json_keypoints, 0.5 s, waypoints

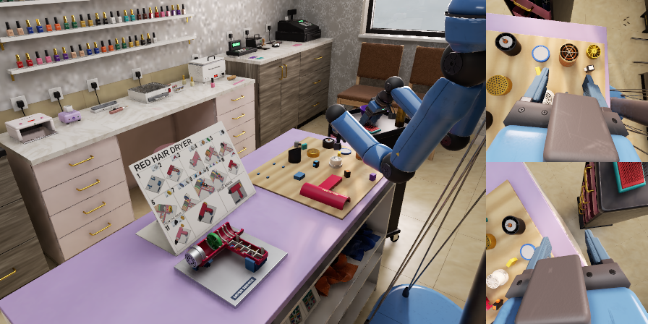R 501 -386 120, 46 -19 -87, -38 -93 0, 68. L 464 -146 118, -7 -69 -72, -99 12 -1, 68. Base. Camera -43 1165 730, 57 -68 -46, -78 -63 -4
{"right": {"points": [445.4, -363.3, 223.5, 517.4, -345.4, 119.5, 484.5, -426.7, 119.7]}, "left": {"points": [473.0, -62.8, 203.9, 420.2, -140.7, 117.4, 507.9, -150.9, 118.2]}, "base": [0.0, 0.0, 0.000]}

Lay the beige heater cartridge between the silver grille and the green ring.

{"left": {"points": [477.3, -139.3, 180.2, 412.2, -209.2, 95.2, 497.1, -233.2, 95.7]}}
